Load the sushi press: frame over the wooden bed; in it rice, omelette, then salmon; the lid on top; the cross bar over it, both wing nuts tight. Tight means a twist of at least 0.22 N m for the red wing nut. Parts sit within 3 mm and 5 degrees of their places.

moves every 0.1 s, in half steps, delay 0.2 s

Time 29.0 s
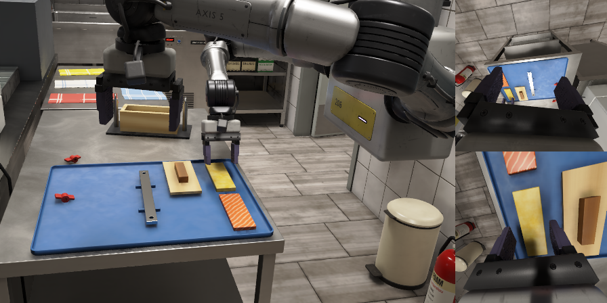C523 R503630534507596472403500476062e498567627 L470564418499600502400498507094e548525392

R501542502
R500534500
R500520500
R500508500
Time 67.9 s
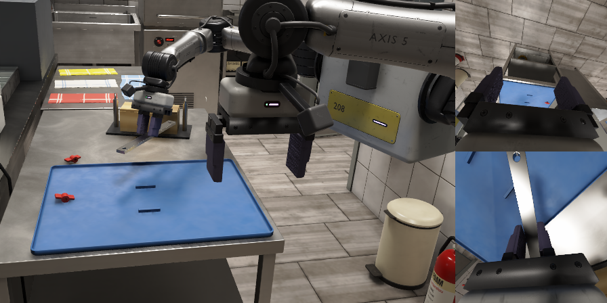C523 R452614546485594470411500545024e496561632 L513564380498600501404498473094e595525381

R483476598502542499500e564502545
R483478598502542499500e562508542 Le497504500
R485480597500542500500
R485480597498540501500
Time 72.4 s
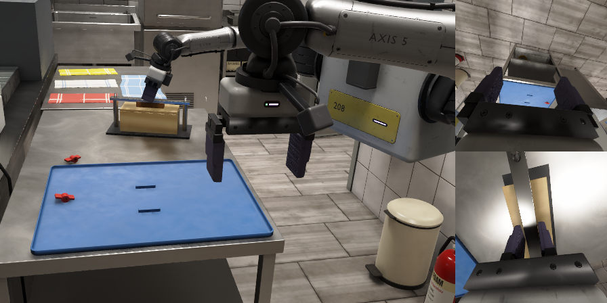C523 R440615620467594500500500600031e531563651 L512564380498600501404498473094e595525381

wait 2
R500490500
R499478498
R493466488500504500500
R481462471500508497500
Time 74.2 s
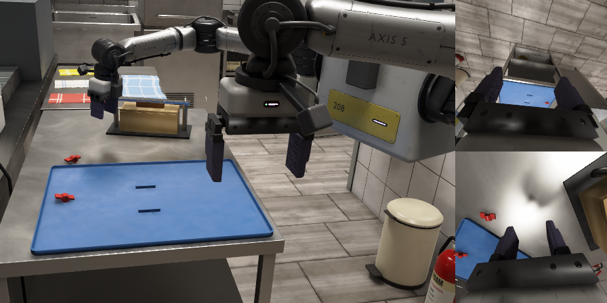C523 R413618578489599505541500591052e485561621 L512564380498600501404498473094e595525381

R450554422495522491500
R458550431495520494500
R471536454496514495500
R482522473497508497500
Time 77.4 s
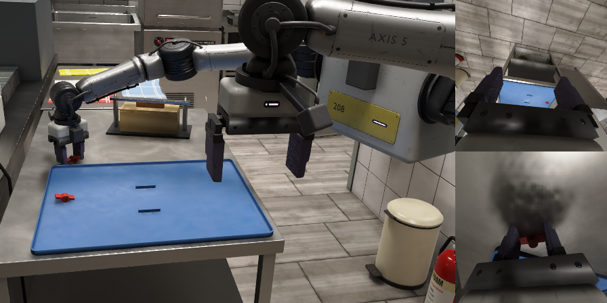C523 R396643553500600500562500579043e468573585 L512564380498600501404498473094e595525381

hold
R500488500
R501476502
R505460506501496504500
R510450515504490507500
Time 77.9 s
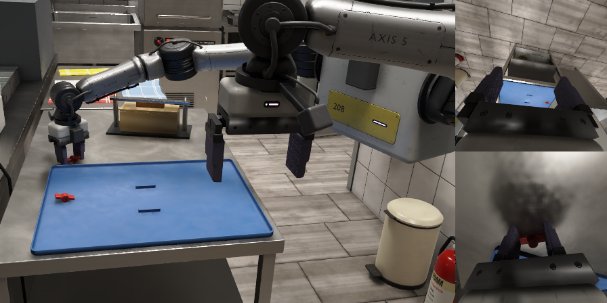C523 R397642552500600500562500579043e468573586 L512564380498600501404498473094e595525381

R522448526507482512500
R530454535510476515500
R535460538511472519500
R536464540510470521500
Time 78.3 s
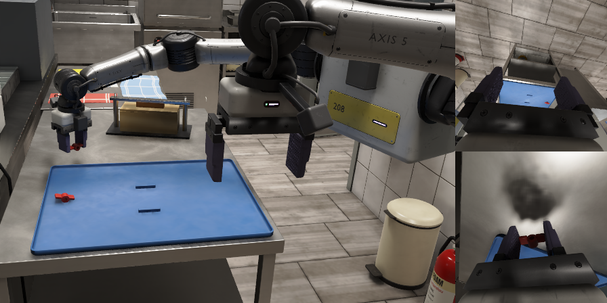C523 R399633555495600503556501583043e470567594 L512564380498600501404498473094e595525381

R536466540511468522500
R538468542509468524500
R536468540507468523500
R536470540507468523500
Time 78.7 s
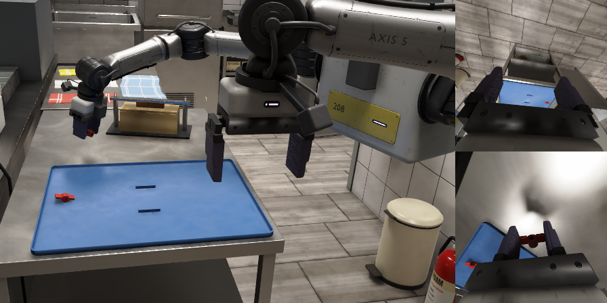C523 R406625563479597507538501593043e478563611 L512564380498600501404498473094e595525381

R535470538505468525500
R537472537502470524500
R538472539502470524500
R538474539502468524500
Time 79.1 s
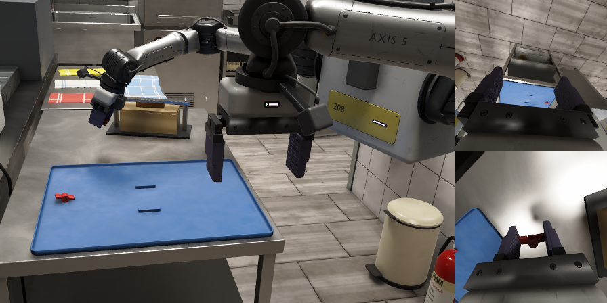C523 R414619571461592505515501599043e489561625 L512564380498600501404498473094e595525381

R537474537499468524500
R538476536497468524500
R538476536495468525500e583506553 Le500500500
R538478536495468525500e588508549
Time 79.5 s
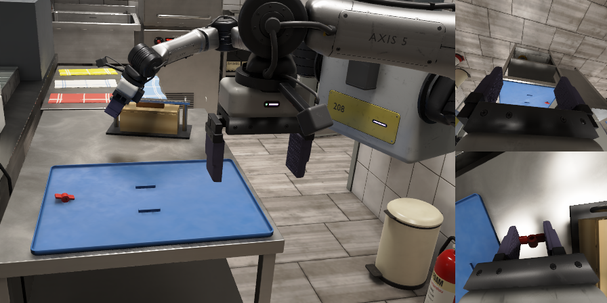C523 R422612580444582494490501600043e508561641 L512564380498600501404498473094e595525381

R537478534492470525500e587508542
R540480535492470525500e588504536
R540482535491468523500
R541484533490468522500
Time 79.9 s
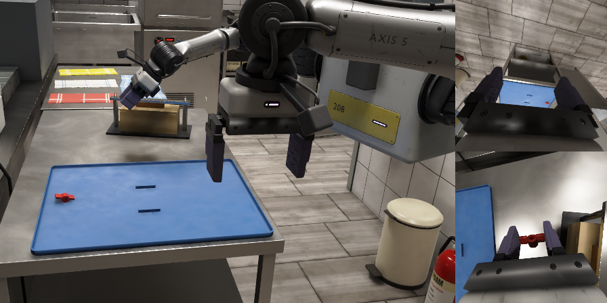C523 R430608587433571477468501595043e526562650 L512564380498600501404498473094e595525381

R537484532490470519500
R534486529489472517500
R532486528490476516500e556500510
R530486530490478516500e562548508
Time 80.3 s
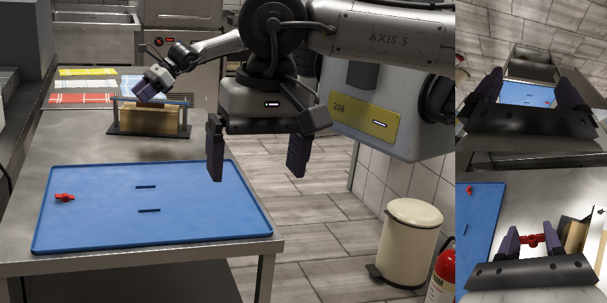C523 R438605593431560460450501587043e538560653 L512564380498600501404498473094e595525381

R533490527489476515500e564580504
R538490526486472517500e561598495
R540490529484468519500e561616485
R543490532481468518500
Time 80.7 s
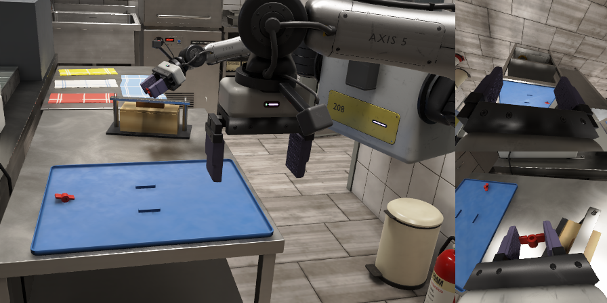C523 R444602599432549445437501578043e550567655 L512564380498600501404498473094e595525381

R545490532480468517500
R547490534479466515500
R545492535479466515500
R545494535479468512500
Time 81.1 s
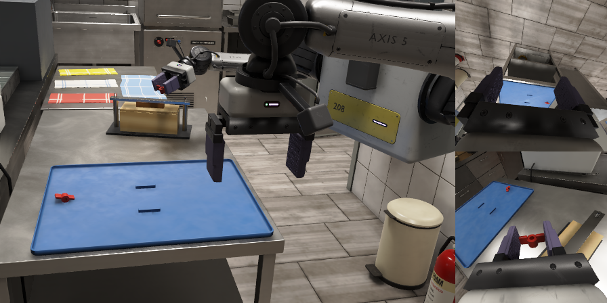C523 R453600605441532426422501562043e561588651 L513564380498600501404498473094e595525381

R547496537479468512500
R545498535479470510500
R542504535479472510500
R533514527484476506500e490526488
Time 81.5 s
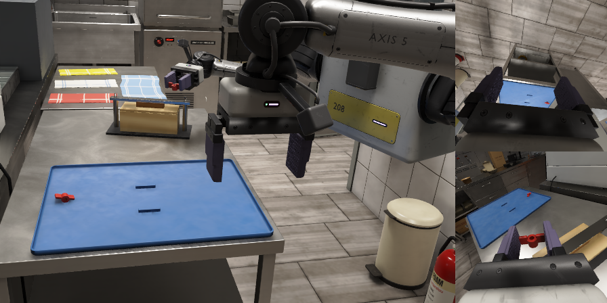C523 R463599612458514410409501542043e563599647 L512564380498600501404498473094e595525381

R524526519488482505500e488524489
R511528509494490502500
R504524505
R501514502
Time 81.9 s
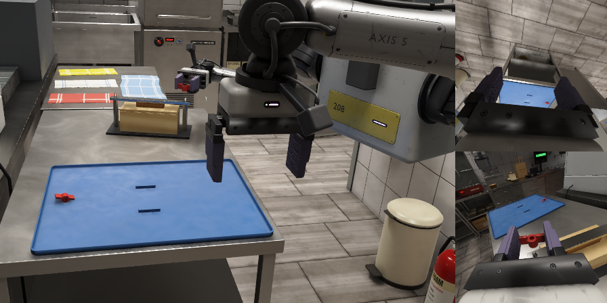C523 R470601618473501404404500527043e562604644 L512564380498600501404498473094e595525381

R500510500
hold
R500504500
hold
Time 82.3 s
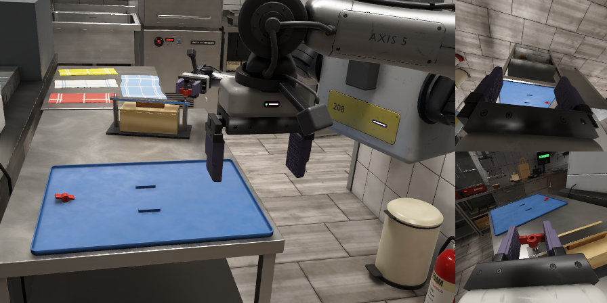C523 R470605619475500403403500525043e561606644 L512564380498600501404498473094e595525381

hold
hold
R499500498499500498500
hold
R499502498
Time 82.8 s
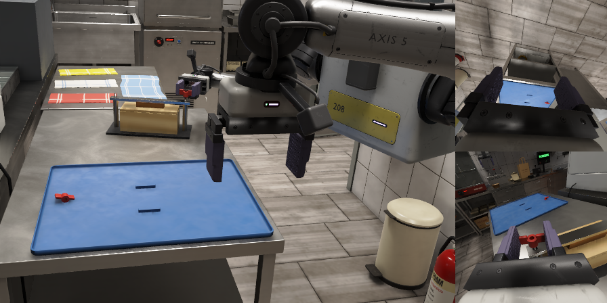C523 R470605619475500403403500525043e561606644 L512564380498600501404498473094e595525381

hold
R500502500
R501502502
R501504502
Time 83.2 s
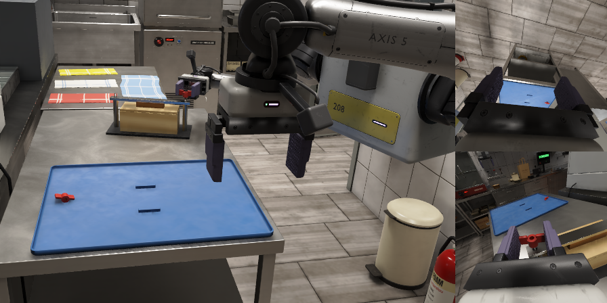C523 R470606618475500403403501525043e561606644 L512564380498600501404498473094e595525381

R500504500
hold
R499502498
R500502500
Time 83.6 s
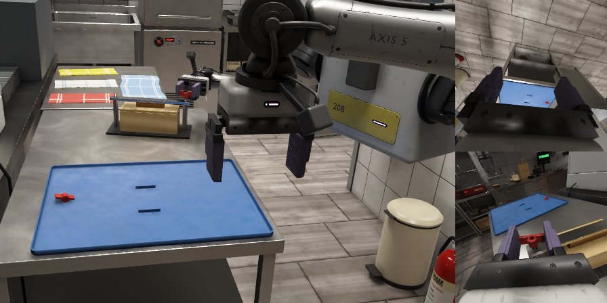C523 R470606618475500403403501525043e561606644 L512564380498600501404498473094e595525381

R500502500
R500502500
hold
hold
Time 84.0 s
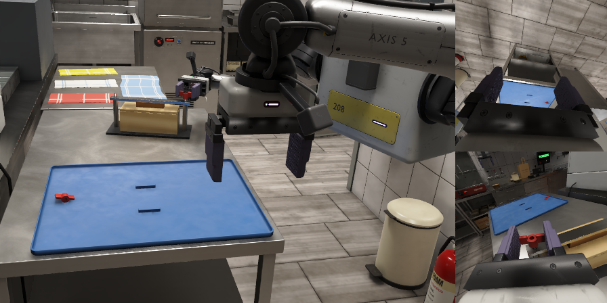C523 R470607618475500403403500525043e561606643 L512564380498600501404498473094e595525381

hold
R500502500
R500504500
R500506500
R500506500500500500513
hold
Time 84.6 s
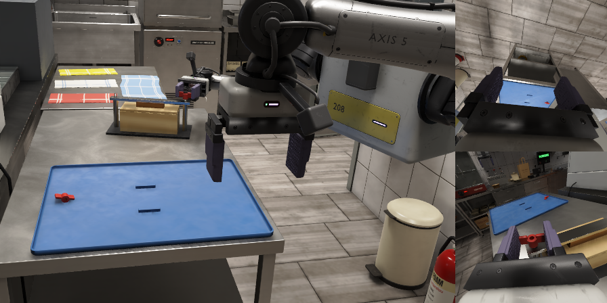C523 R470607618475500403403500525043e561606643 L512564380498600501404498473094e595525381

hold
hold
hold
hold
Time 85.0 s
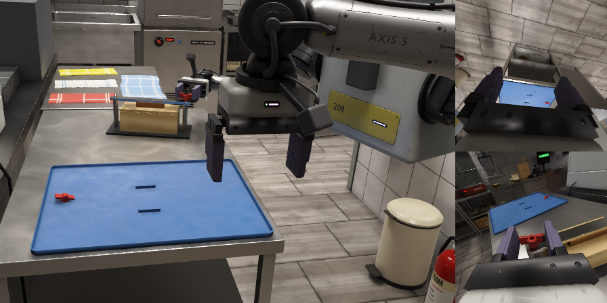C523 R470608618475500403403500525055e561606643 L512564380498600501404498473094e595525381

hold
R500500500506500498500
R500500500513500497500
R500498500525500495500
R500500500533500493500
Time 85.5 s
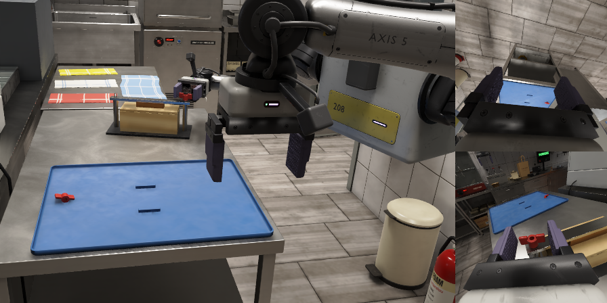C523 R470608618475504403403501525056e561605644 L512564380498600501404498473094e595525381

R498500501539500491500
R500500503541500489500
R501500502541500489500
R501502502541500489500e499452517
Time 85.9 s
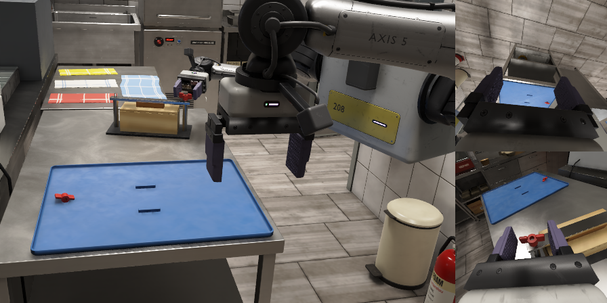C523 R470608618476530408403500525056e562594649 L512564380498600501404498473094e595525381

R500502500541500489500
R500502500541500489500
R500504503541500489500
R501504504541500489500
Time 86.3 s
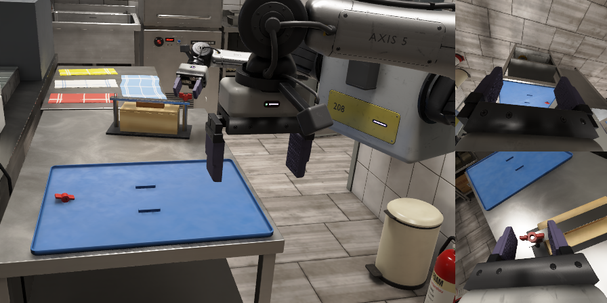C523 R470608619479554418403500525056e562587652 L512564380498600501404498473094e595525381

R500504503539500491500
R501504502539500491500
R501504502541500489500
R501504502541500489500e477462504
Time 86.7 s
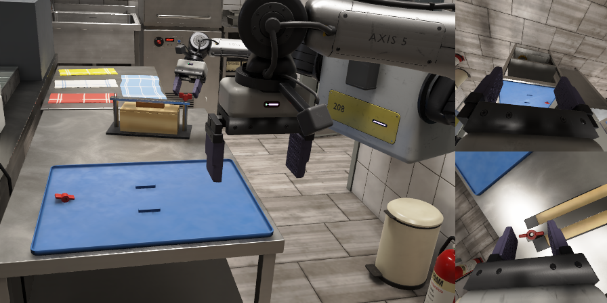C523 R470609619484578440403500525056e559573655 L512564380498600501404498473094e595525381

R500504503541500489500
R500506503539500491500
R501506502541500489500
R503506503541500489500
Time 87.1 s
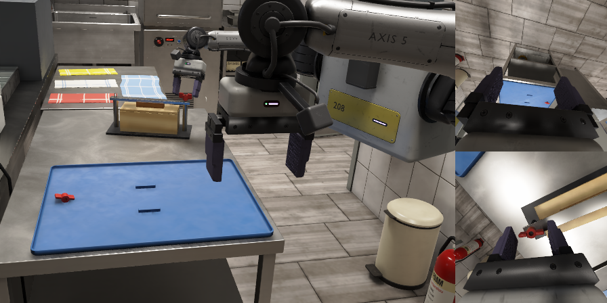C523 R470610620490592461403500525056e556567655 L512564380498600501404498473094e595525381

R500504503539500491500
R500504503536500490500
R500504503528500492500
R501502502519492495500
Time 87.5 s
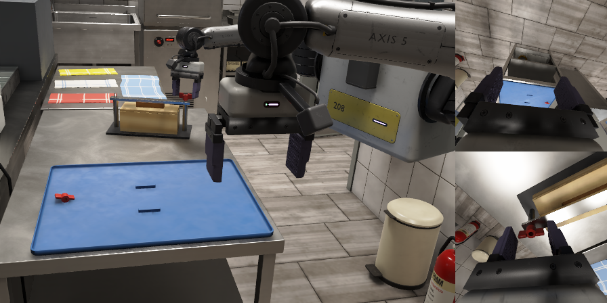C523 R471611620497599488403500526056e549559655 L512564380498600501404498473094e595525381

R501502502509462498500e492502499
R500502500503428500500
R500500500500408500500
R500500500500404500500e500502500
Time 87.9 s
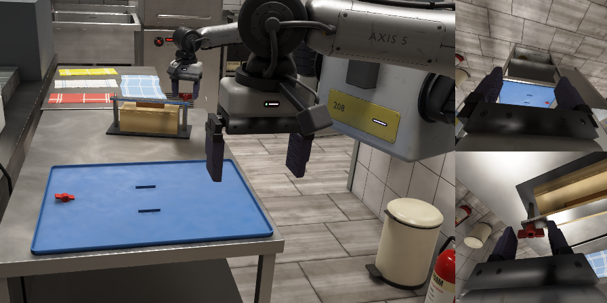C523 R471612621500600500400500509056e544557655 L512564380498600501404498473094e595525381

R500500500500404500500
R500500500500404500500
R500498500500404500500e500498500
R500500500500404500500
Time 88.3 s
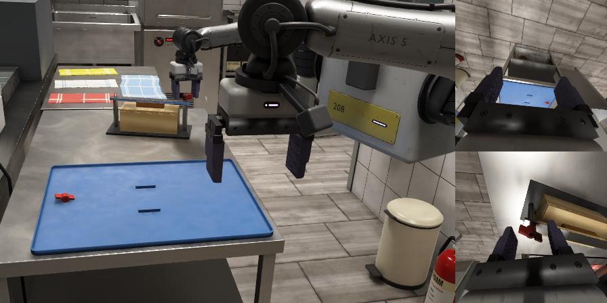C523 R471612621500600500422500438056e544556655 L512564380498600501404498473094e595525381

R500500500500410500500e504504502
R500500500500420500500
R500500500500444500500
R500500500500468500500
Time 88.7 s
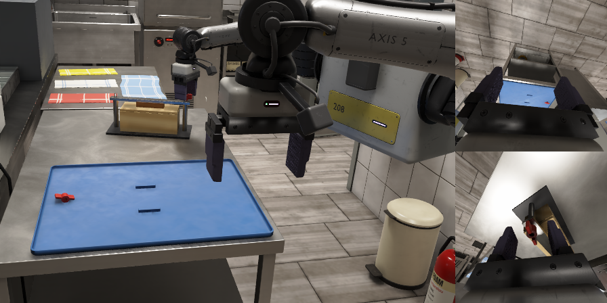C523 R471611621500600500467500406056e545556655 L512563380498600501404498473094e595525381

hold
hold
hold
R527500498
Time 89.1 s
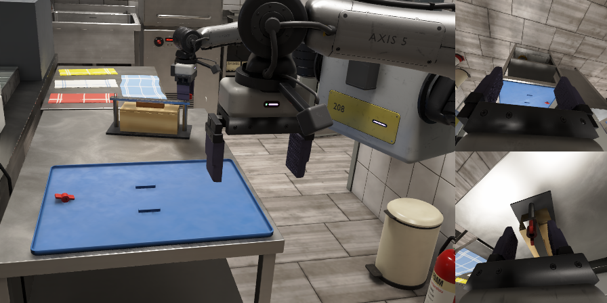C523 R471611621500600500487500401056e545556655 L512564380498600501404498473094e595525381

R552500493e546500505
R558502472e541502505
R540502448e513504502
R503498435e469502497
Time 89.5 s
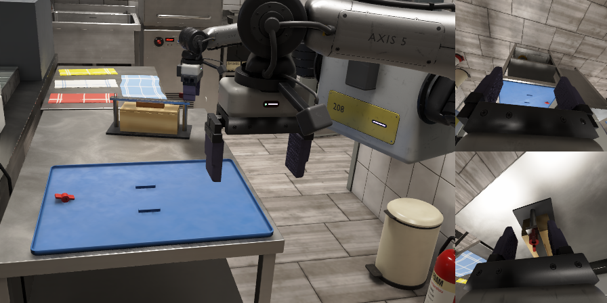C523 R477612620500600500487500401056e549556655 L512564380498600501404498473094e595525381

R471500438e440504493
R444500458e426508489
R424500478
R420498502
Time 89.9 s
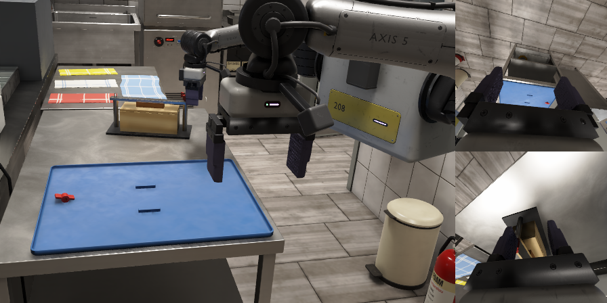C523 R477612607500600500486500401056e545557655 L513564380498600501404499473094e595525381

R429498518
R452500536
R472502544
R499502548
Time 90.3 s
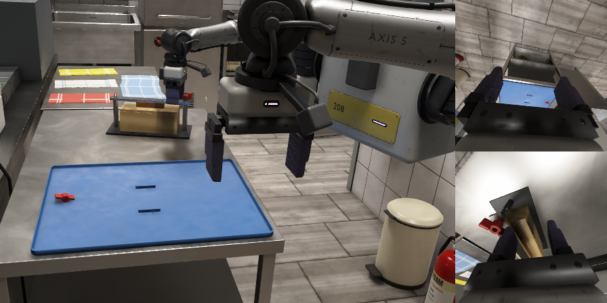C523 R462612608500600500487500401056e532557652 L512564380498600501404498473094e595525381

R523500543e540500511
R548500533e556500513
R564500517e564502514
R571502498
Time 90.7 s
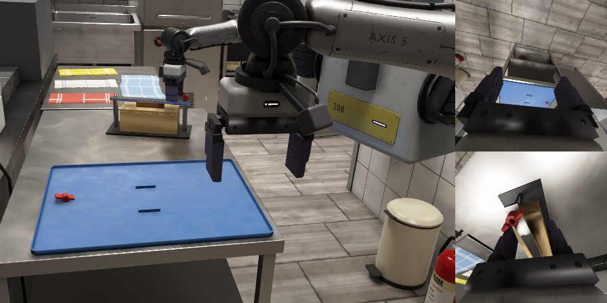C523 R463612617500600500486500401056e535557653 L512564380498600501404498473094e595525381

R567502480
R551502465
R528500456
R500500453
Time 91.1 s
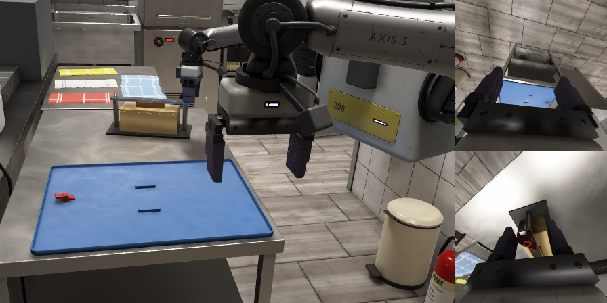C523 R478612615500600500487500401056e548556655 L513564380498600501404498473094e595525381

R477500457
R452500467e440512491
R435500482
R429498502
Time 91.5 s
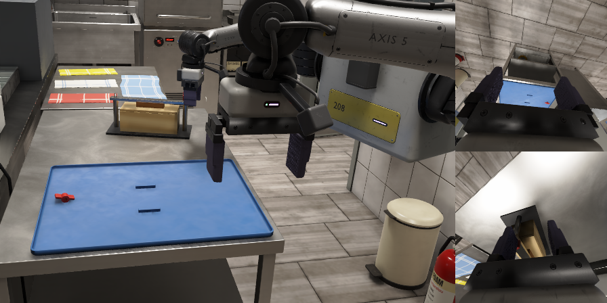C523 R474612607500600500486500401056e540557654 L513564380498600501404498473094e595525381

R433498520
R450500537
R471502546
R500500547
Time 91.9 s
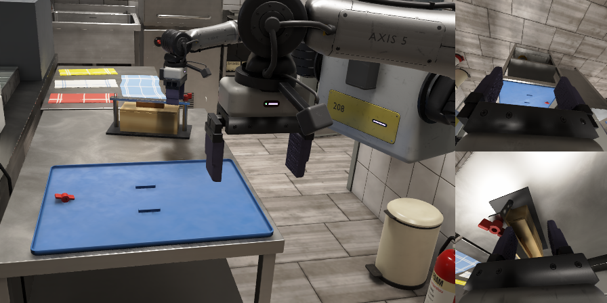C523 R462612608500600500487500401056e532557652 L512564380498600501404498473094e595525381

R523500543e542504512
R548500533
R564500517
R571502498
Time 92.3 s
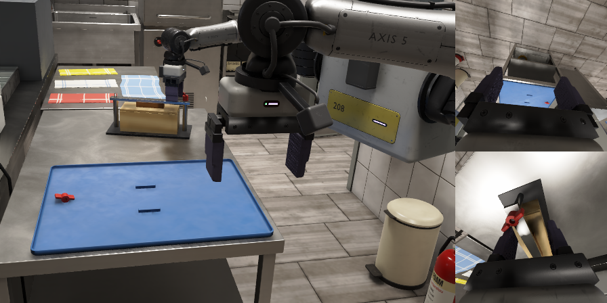C523 R463612617500600500486500401056e535557653 L512563380498600501404498473094e595525381

R567502480
R551502465
R529500454e503504500
R501500452
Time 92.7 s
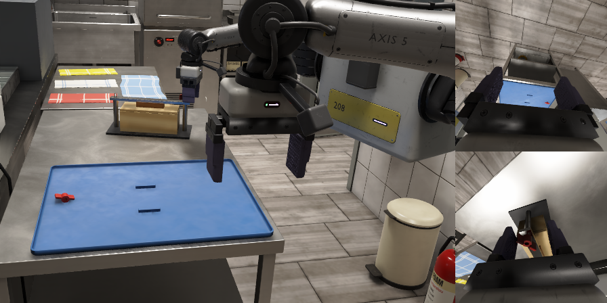C523 R477612616500600500487500401056e547556655 L513564380498600501404498473094e595525381

R477500457
R451500470
R435500484
R429500502
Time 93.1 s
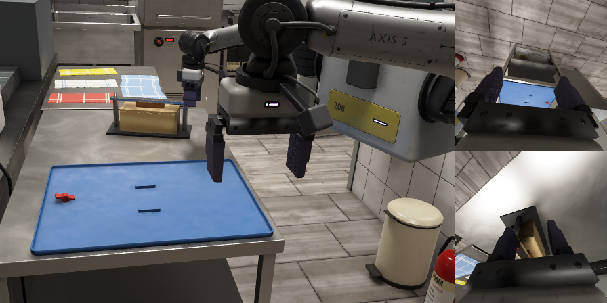C523 R476612607500600500486500401056e544557654 L513564380498600501404498473094e595525381

R433498520e456508488
R452500536e479506494
R472500544e501508502
R499500548e521502506
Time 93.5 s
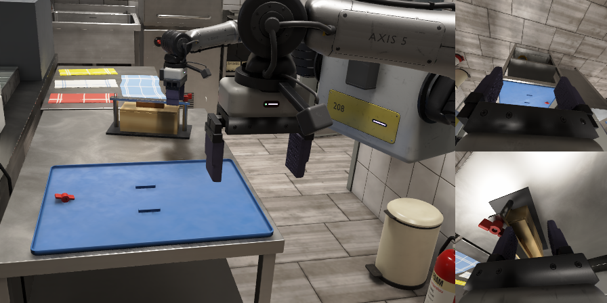C523 R462612608500600500487500401056e532557652 L512564380498600501404498473094e595525381

R520500543
R547502531
R565502518
R571502498
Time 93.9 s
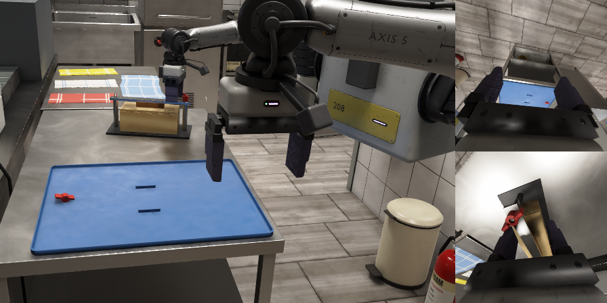C523 R463612617500600500487500401056e535558653 L512564380498600501404498473094e595525381

R569500479
R550500463e531500505
R531500456e506504500
R503500453e477506498
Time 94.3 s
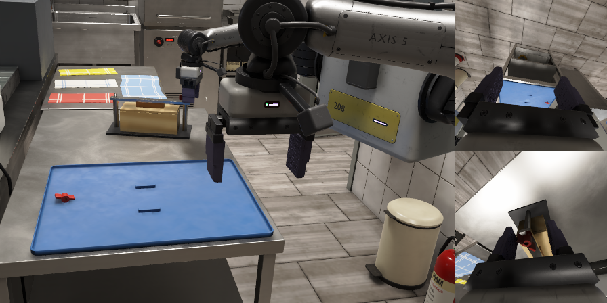C523 R477612616500600500487500401056e547556655 L513564380498600501404498473094e595525381

R477500457
R450500469
R433502483
R429500502
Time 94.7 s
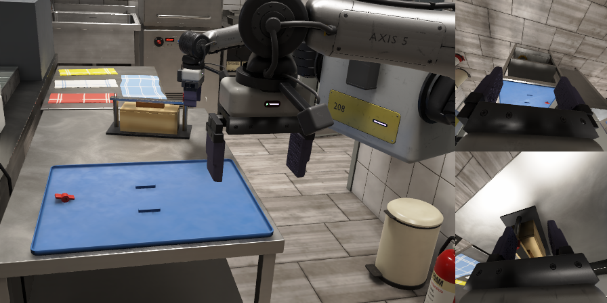C523 R476612607500600500486500401056e544557655 L513564380498600501404498473094e595525381

R433500520
R452500536e481510495
R471500546e500506500
R499500548e525500508
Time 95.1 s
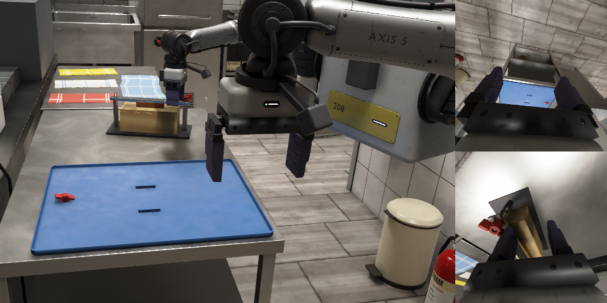C523 R462613609500600500487500401056e531558652 L512564380498600501404498473094e595525381

R523500543e540494511
R547500531e556494513
R561500519e560494512
R547500515e546496508
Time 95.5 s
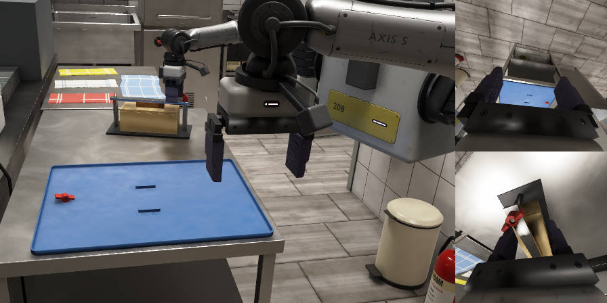C523 R463613617500600500487500401056e535557653 L512564380498600501404498473094e595525381

R522500513e525502505
R502500509e510502502
hold
hold
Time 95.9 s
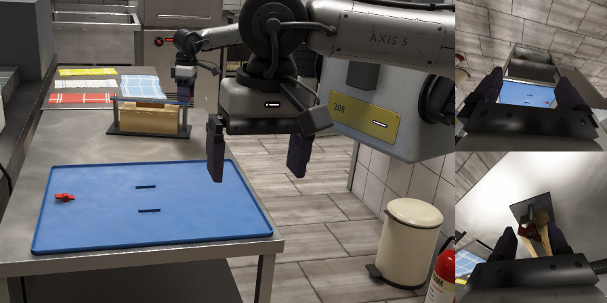C523 R471613620500600500487500401056e544557655 L513564380498600501404498473094e595525381

hold
R500500500500538500494
R500500500500578500500e500500500
R500500500500598500500
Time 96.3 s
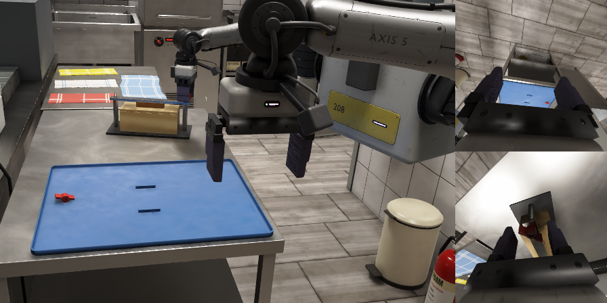C523 R471613620500600500478500402056e544557655 L512564380498600501404498473094e595525381

R500500500500592500500e500500500
R500500500500560500500
hold
R500500500500504500500
